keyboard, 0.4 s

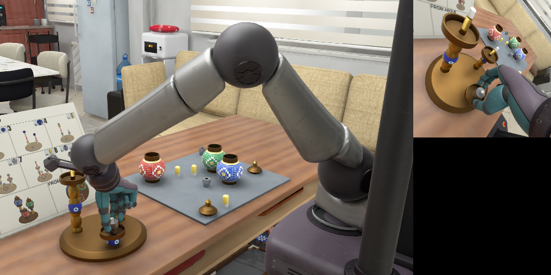R -204 489 850, 0 100 0, 18 0 98, 35, tips 16 21 124, 24 71 125, 6 70 125, -10 43 59, -22 41 54. Base. Camera 566, 1 31 95, 100 -2 0

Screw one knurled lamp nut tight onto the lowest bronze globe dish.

> q45 x1 index 0 -1 0 ring 0 -1 4 little 0 -1 3
